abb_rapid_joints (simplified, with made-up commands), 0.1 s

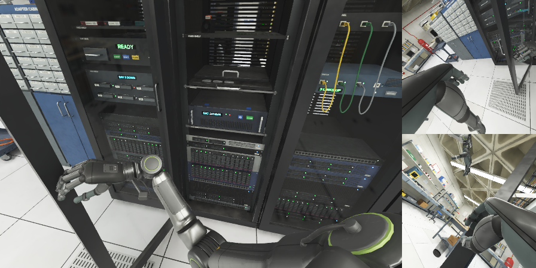R joints 33 -5 93 79 -71 -64, 643 92 883, 23 81 -54, -2 56 83, 28, tips 18 33 148, 25 78 149, 5 79 149, -15 80 145, -33 82 130. L joints 22 136 124 119 -54 37, 444 408 1182, 0 0 -100, -100 0 0, 114, tips 18 13 147, 25 -124 148, 5 -124 149, -15 -125 145, -33 -123 122. Torso joints 580. Camera 130 -45 1331, 72 -45 -53, -53 -85 0
T_ROB_R: MoveAbsJ [33.3,-4.6,92.6,79.5,-70.7,-63.6], v10, fine, tool0;
T_ROB_R: g_MoveTo 27.9;
T_ROB_R: Set_thumb [18.1,32.9,148.1];
T_ROB_R: Set_index [24.6,78.4,148.8];
T_ROB_R: Set_middle [4.8,78.8,149.4];
T_ROB_R: Set_ring [-14.7,79.8,145.1];
T_ROB_R: Set_little [-32.7,81.6,130.2];
T_ROB_L: MoveAbsJ [22.3,135.7,123.9,118.9,-54.0,37.1], v10, fine, tool0;
T_ROB_L: g_MoveTo 114.2;
T_ROB_L: Set_thumb [17.9,12.6,147.0];
T_ROB_L: Set_index [25.1,-124.1,148.4];
T_ROB_L: Set_middle [4.8,-124.5,149.1];
T_ROB_L: Set_ring [-14.9,-125.3,144.6];
T_ROB_L: Set_little [-33.4,-122.9,122.4];
Set_torso [580.0];

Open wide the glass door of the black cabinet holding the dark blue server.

T_ROB_R: MoveAbsJ [40.1,-4.5,83.6,79.0,-68.5,-73.6], v400, fine, tool0;
T_ROB_R: g_MoveTo 28.0;
T_ROB_R: Set_thumb [17.7,32.2,148.2];
T_ROB_R: Set_index [24.6,79.0,148.7];
T_ROB_R: Set_middle [4.8,78.7,149.1];
T_ROB_R: Set_ring [-14.7,78.8,145.1];
T_ROB_R: Set_little [-33.2,81.8,129.5];
T_ROB_L: MoveAbsJ [22.3,135.8,123.9,119.0,-54.0,37.1], v10, fine, tool0;
